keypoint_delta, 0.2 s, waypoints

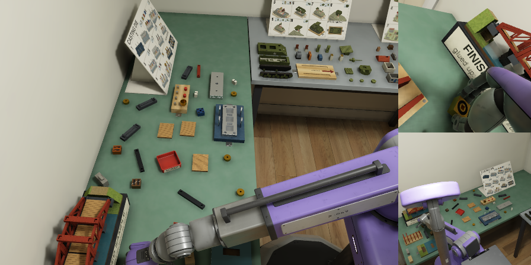R -144 955 312, -2 99 14, -99 0 -16, 26, tips 15 25 122, 24 67 123, 7 66 123, -8 30 75, -17 31 67. Base. Camera 975, 1 75 66, 100 -2 0

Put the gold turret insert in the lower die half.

R500491500485500498514500502t501513496i499494499m500493497r500499496l502500496
